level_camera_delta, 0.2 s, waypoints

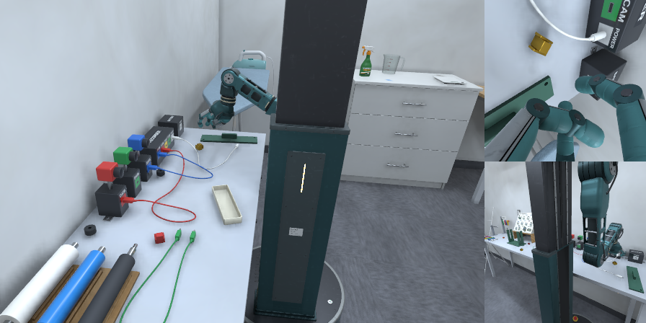R -131 494 1307, -59 72 36, -52 -68 51, 32, tips 0 29 107, 19 11 152, -18 11 153. Base. Camera 596, 2 45 89, 100 -4 0

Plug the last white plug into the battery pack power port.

R528502504491534500501t500500500i501501500m500500500 B500500500
